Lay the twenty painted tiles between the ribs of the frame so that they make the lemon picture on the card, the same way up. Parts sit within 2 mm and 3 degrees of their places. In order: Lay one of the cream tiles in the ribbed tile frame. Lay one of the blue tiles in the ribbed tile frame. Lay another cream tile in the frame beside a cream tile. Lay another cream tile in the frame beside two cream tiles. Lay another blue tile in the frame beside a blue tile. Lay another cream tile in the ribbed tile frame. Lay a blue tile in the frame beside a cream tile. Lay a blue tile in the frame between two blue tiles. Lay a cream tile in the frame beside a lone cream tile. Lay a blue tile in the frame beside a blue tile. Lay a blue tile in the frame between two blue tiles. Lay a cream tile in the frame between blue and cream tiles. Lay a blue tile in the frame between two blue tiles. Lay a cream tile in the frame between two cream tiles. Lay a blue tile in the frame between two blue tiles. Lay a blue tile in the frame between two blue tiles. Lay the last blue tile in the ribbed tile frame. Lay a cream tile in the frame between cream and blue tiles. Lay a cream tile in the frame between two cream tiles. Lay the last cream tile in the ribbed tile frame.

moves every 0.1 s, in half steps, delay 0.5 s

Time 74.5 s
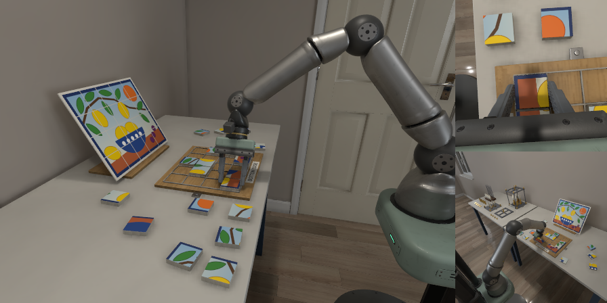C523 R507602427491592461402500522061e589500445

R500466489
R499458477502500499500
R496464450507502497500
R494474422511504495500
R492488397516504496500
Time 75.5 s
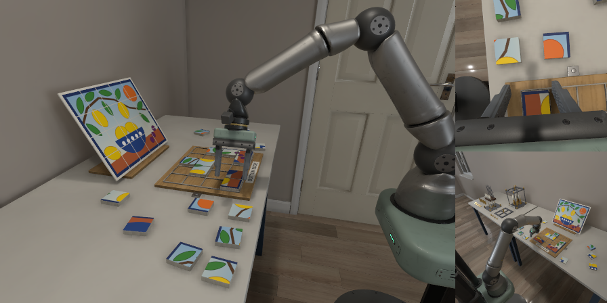C523 R506592416492593465403501524066e591496438

R490504378518506497500
R493504379518506497500
R492512393516504496500
R494520412512504497500
R496528443508502499500
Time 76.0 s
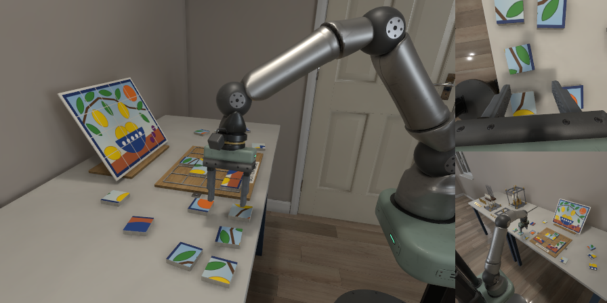C523 R503592383496598482404501527066e585499417

R498528468504500500500
R497522488
R500512496500500500500
R500506500
R500502500
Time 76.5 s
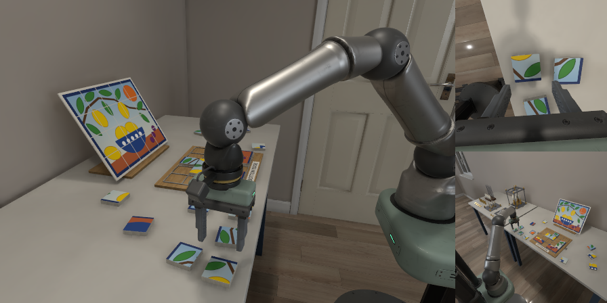C523 R501594353500600498405500532066e578510396

hold
hold
R502512504500498500500e502502495
R502526506500496500500e500504496
R502528504500496500500
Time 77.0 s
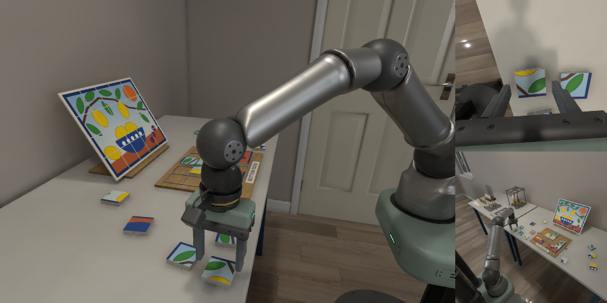C523 R501599349500600500405500532066e576514392

R501520502
R500512500
R500506500500500500474
hold
hold
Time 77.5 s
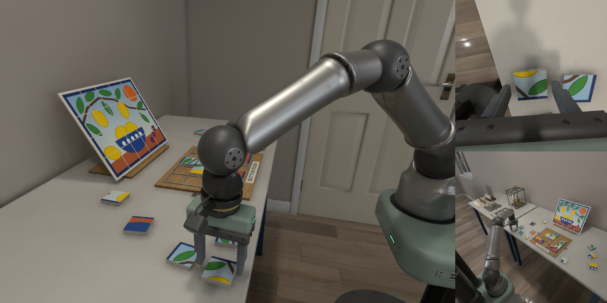C523 R501603350500600500405500530066e576515392

hold
R500498500
R500486500
R501472502
R499458507500508500500
R496450517500518500500
R491454536500536500500
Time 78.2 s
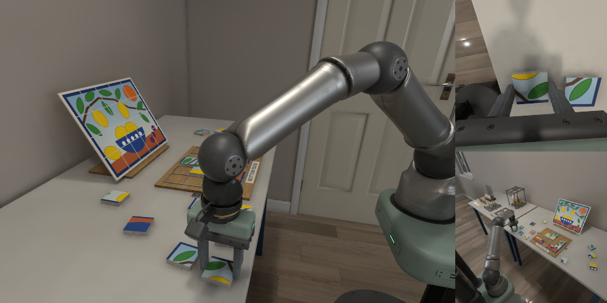C523 R501605350500600500405500530053e575515392

R484464554500556500500
R480482571499574498500
R478494583500586500500
R476500588500590500500
R476500588500590500500
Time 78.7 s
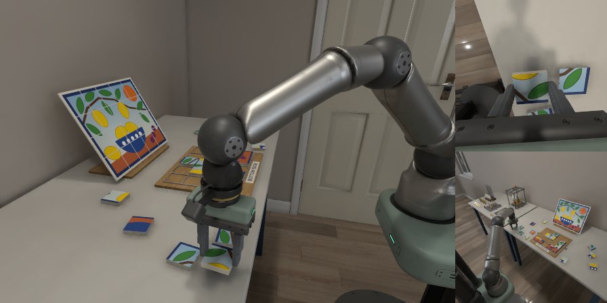C523 R501597351500600500407500536053e577512393

R476502588502590499500
R478500587502590499500
R476500588500592500500
R477500590500592500500
R476500588500590500500
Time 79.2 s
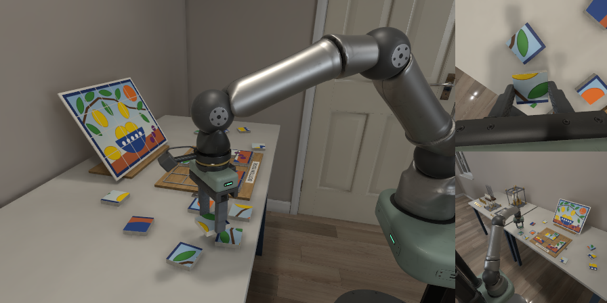C523 R496592371500600500453500588053e579509398

R476500588501590502500
R478500587501592502500
R478500587500592500500
R476500588500590500500
R477502585500588500500
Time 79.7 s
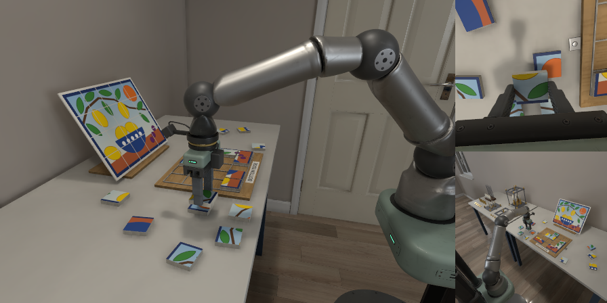C523 R489592395500600500537500593053e576510403

R480508578501580502500
R483516563500566500500
R489524541500544500500
R493526525500524500500
R498520510501510502500
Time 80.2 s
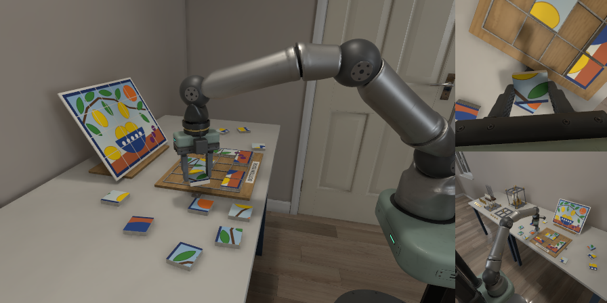C523 R483592420500600500595500532053e571515409

R499512503
R501504497500500500500
R499500498
hold
hold
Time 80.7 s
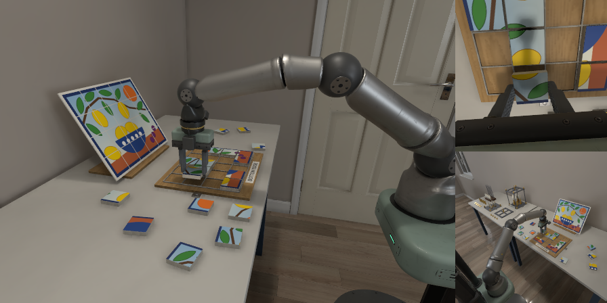C523 R479597434500600500598500479053e565522414

R500506500
R501512502
R501514502
R500514500e494508492
R500512500
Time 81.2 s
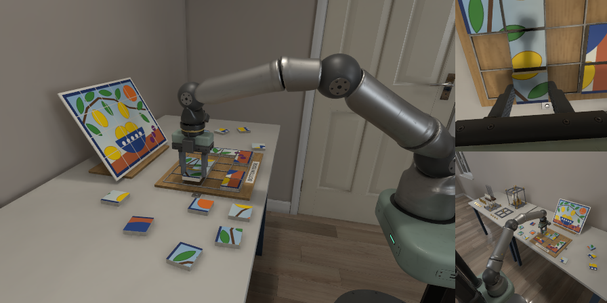C523 R479599435500600500598500478053e565522414

R499508498
hold
R500500500500500500510
R500500500500500500507
hold
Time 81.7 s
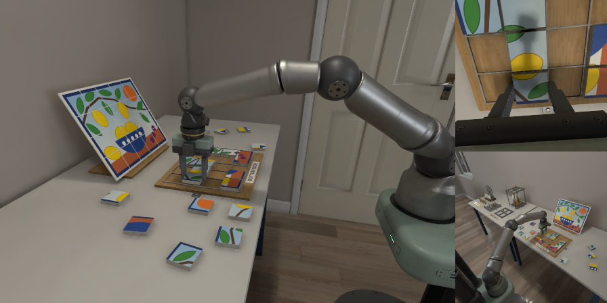C523 R479602435500600500598500478053e564523413

hold
R501498502
R501490502
R502478499500500500506
R502464488500502500500
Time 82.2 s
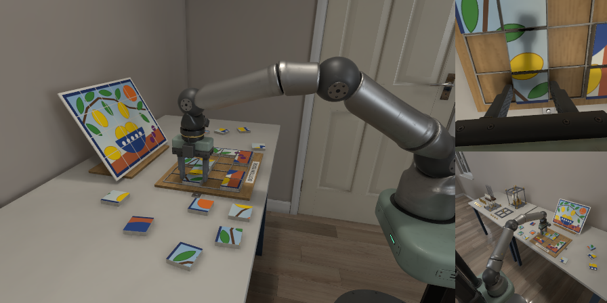C523 R478603435500600500598500478060e564524413

R501458476
R502464452502502499500
R504472427502504499500
R506484400502506499500
R507496387504506498500
R507502380504506498500
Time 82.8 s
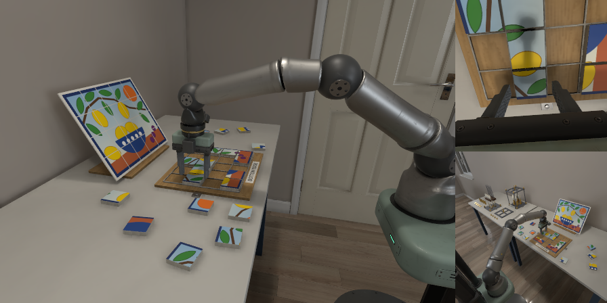C523 R479598434500600500597500478066e565522413

R507502382504508498500
R509500381502508499500
R508500380502508499500
R507502382502508499500
R506506385504506498500
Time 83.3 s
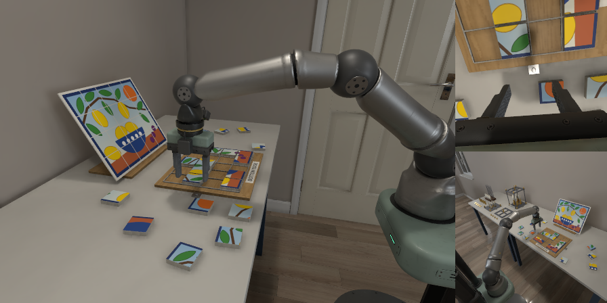C523 R480592412500600502596500474066e569520402

R506510396502506499500
R505518413502504499500
R502526443
R502530469500502500500
R502522488
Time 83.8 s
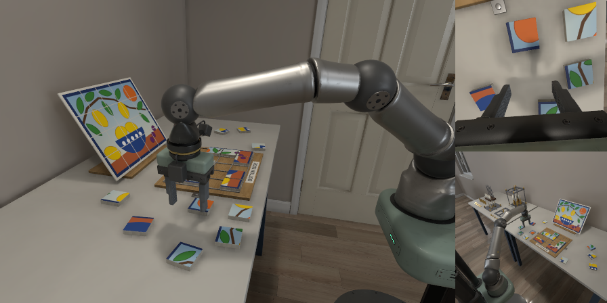C523 R482592379502600505594500466066e571525387

R500512496
hold
R500502500
hold
hold
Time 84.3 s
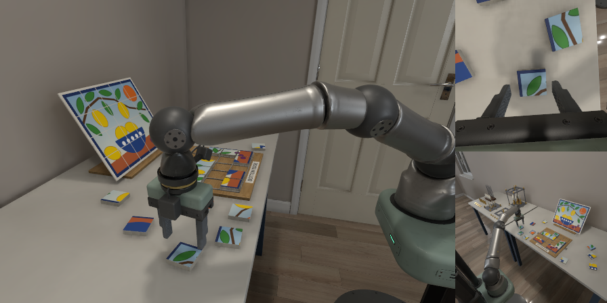C523 R483597360503600507593500463066e569534379

R498512501
R498526501
R500528500
R500522500
R501514502
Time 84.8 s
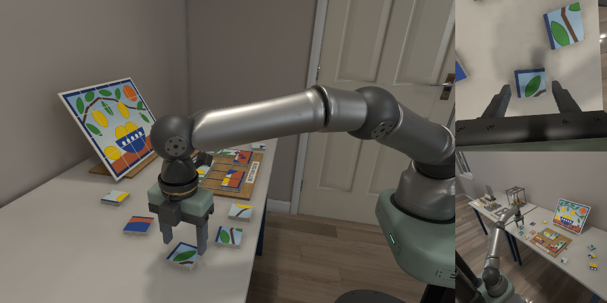C523 R483599359502600506593500463066e569535379

R501506502500500500474
hold
hold
hold
R500498500
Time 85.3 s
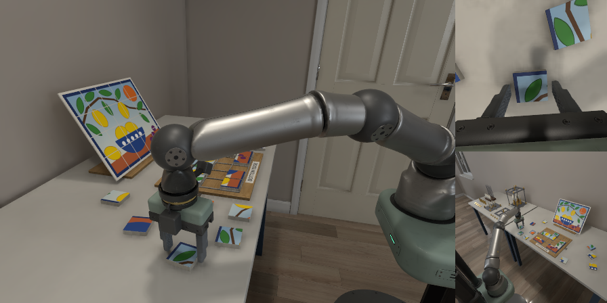C523 R483604359502600506593500463066e569536378

R500488500
R498472501
R498456510500494500500
R495448524500484500500
R488454550500468500500
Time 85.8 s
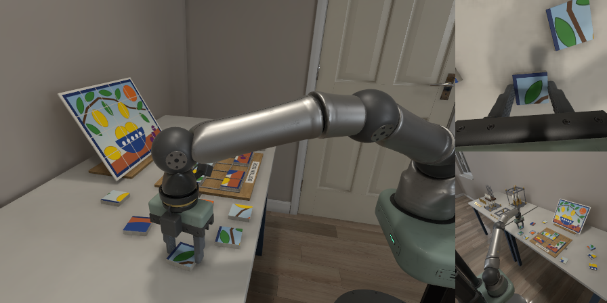C523 R483605359502600506593500463053e569536378

R480466578500452500500
R476482603499438498500
R473494617499428498500
R469500623500422500500
R470500625501420502500e487486557
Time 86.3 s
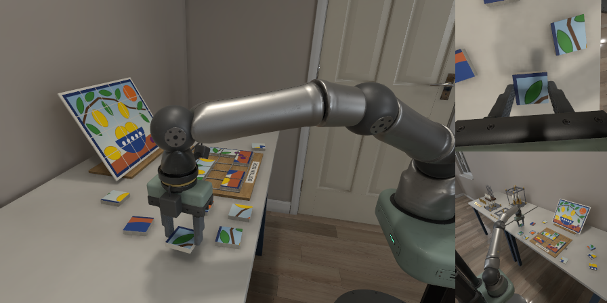C523 R482595363501600507596500471053e569533380

R472500624501422502500e484492561
R471500623500422500500
R469500623502422499500
R470502621502422499500
R476508608500432500500
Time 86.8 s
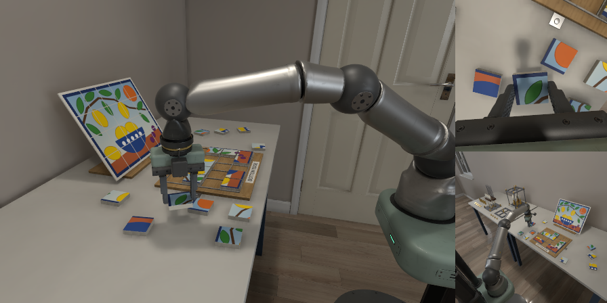C523 R475592393498600506594500535053e567526395

R479518591500444500500
R485524558501460502500
R492526532501478502500
R497518514500490500500
R499512503
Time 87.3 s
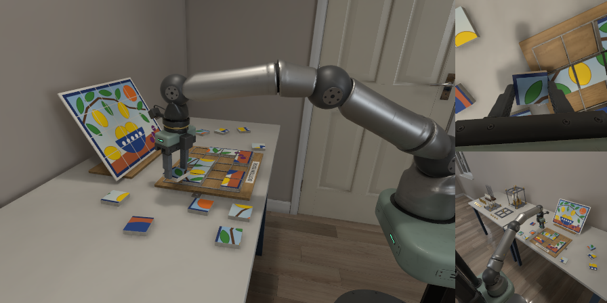C523 R467592426494600503547500588053e561529415

hold
hold
hold
R500500500
hold
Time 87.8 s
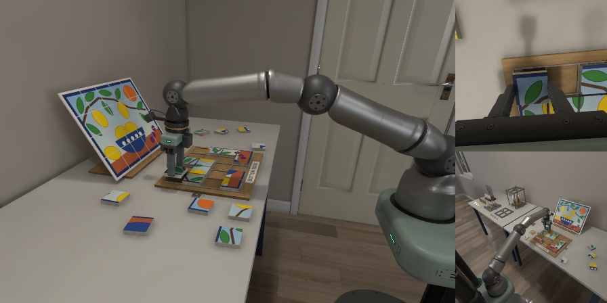C523 R464598438493600501522500598053e558535425

R500504500
R500508500
R500512500
R500514500
R500514500
R500510500
R500506500
hold
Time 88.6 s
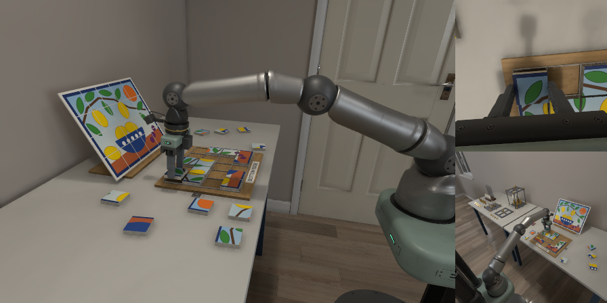C523 R464599438493600501522500597053e558535425

R500500500500500500510
R500500500500500500507
hold
hold
R500494500
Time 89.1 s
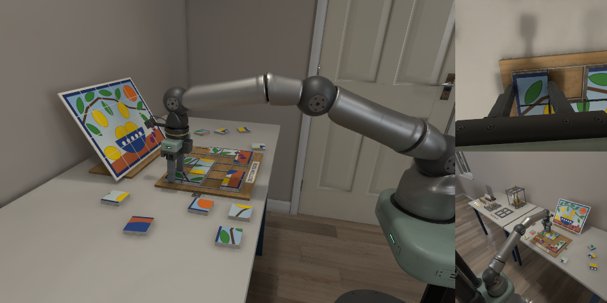C523 R464602438493600501522500598053e558536424

R500484500
R497472497501500502506
R489460494502500506500
R473458481504500514500
R453466465506502524500
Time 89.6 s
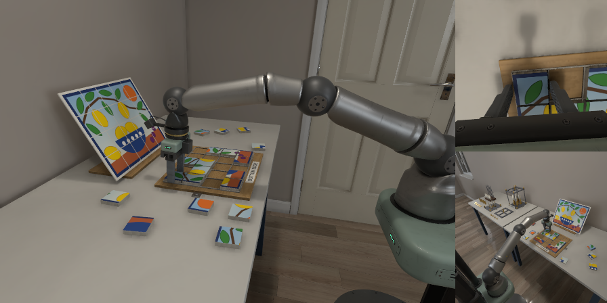C523 R464602438493600501522500598060e558536424

R432478450508502536500
R417490441511502543500
R408498436512502545500
R408502434511502547500
R414506438510502546500
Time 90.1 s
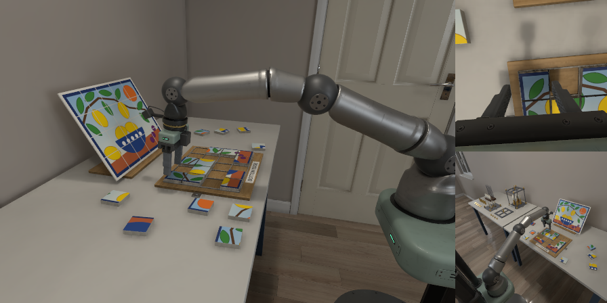C523 R461595436488599503522500598066e558534423

R424510447510502539500
R442520459507502532500
R464526476504500520500
R482522488502500510500
R492518497
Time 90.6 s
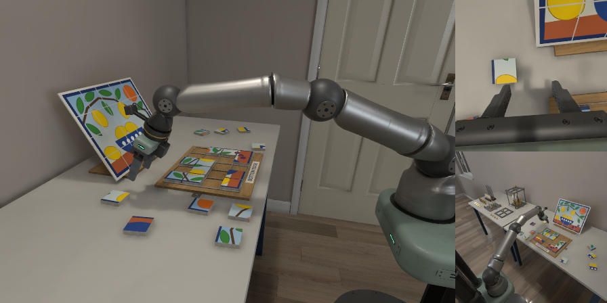C523 R439592420452587512524499597066e558536412

R499508498501500502500
R501504502
hold
hold
R503504501
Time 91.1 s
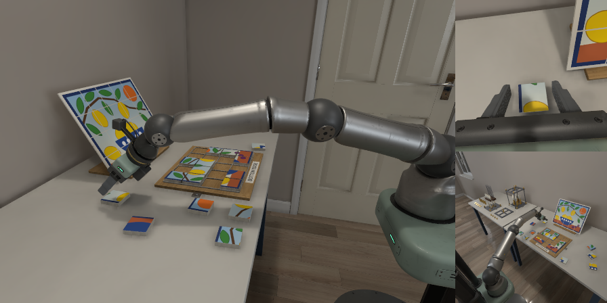C523 R426596411433573518526500597066e555546404

R507510501500498500500
R506514500500496500500
R504520500
R503526501
R502524499
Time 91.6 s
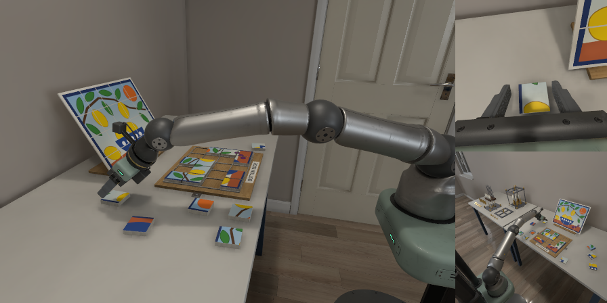C523 R426598411433572518526500597066e555546404

R499514498
R500506500500500500474
hold
hold
hold
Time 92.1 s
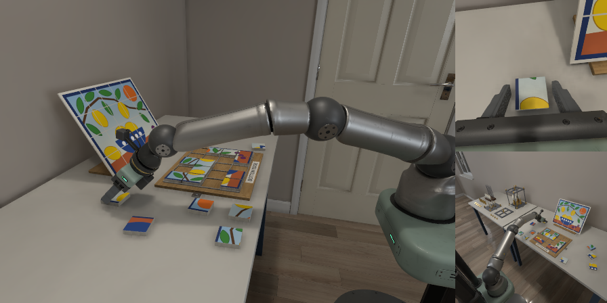C523 R427603411433572517524500597066e556545403

R500498500
R500488500
R502472499
R507456495500502500500
R520450490500506500500
R541454479500512500500
R565464469500518500500
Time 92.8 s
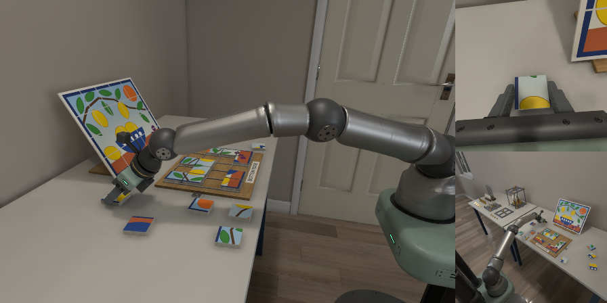C523 R427604411433572517524500597053e556545403

R584480458500524500500
R598494455502530499500
R604500453502532499500
R605500450500530500500e577476403
R607502449500530500500
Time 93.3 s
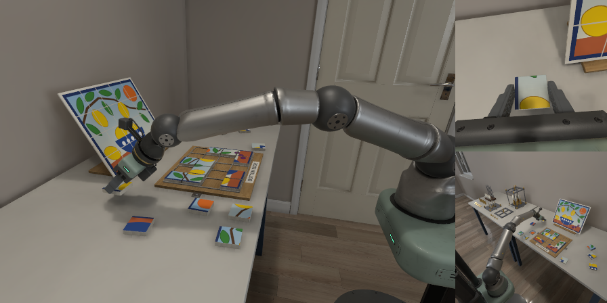C523 R432593409433572519528500596053e560536399

R603504451502532499500
R591514458502528499500
R576526464499522498500
R552534474499516498500
R529538486502510499500
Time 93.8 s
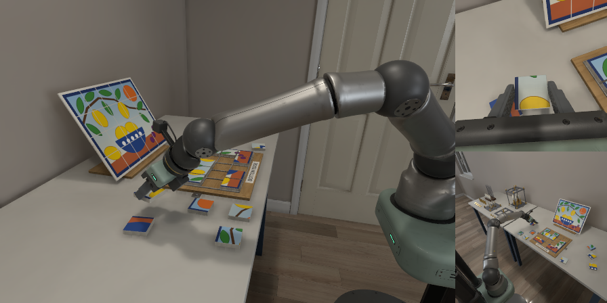C523 R458591396440572535551501586053e580522374

R511532495
R504518498
hold
R500502500
hold
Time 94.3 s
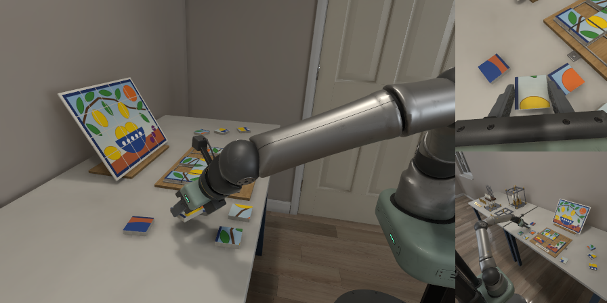C523 R481596385450572548569500572053e595523358

hold
R500508500
R500516500
R500516500
R500512500
R500508500
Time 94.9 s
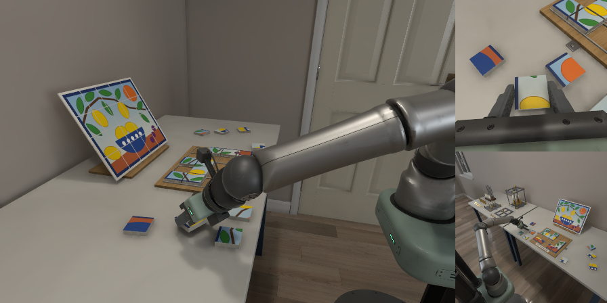C523 R482600385451572549571500571053e595526355

R500504500500500500510
R500500500500500500507
hold
hold
hold
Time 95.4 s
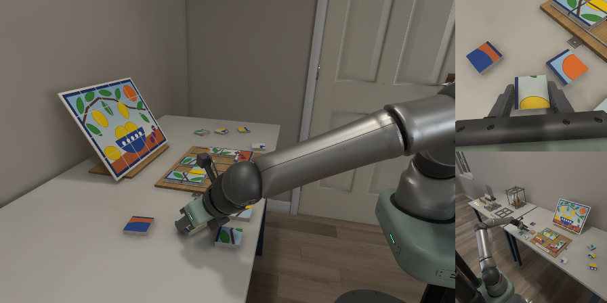C523 R482604385451572549571500571053e595527355

R500492500
R500482500497500499506
R500472500497500497500
R500470500493500494500
R500476500485500485500
R501484502477500475500
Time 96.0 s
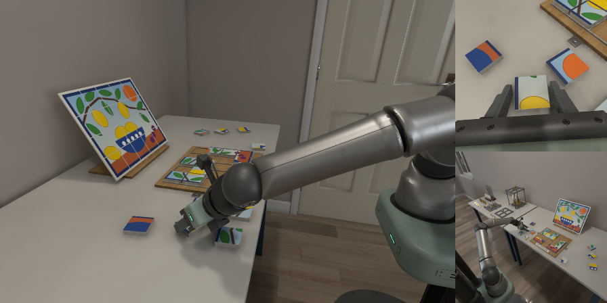C523 R482604385451572549571500571060e595527355

R500494500470500469500
R501502497464500465500
R501506497460500462500
R503504497462500462500
R505506496466500466500
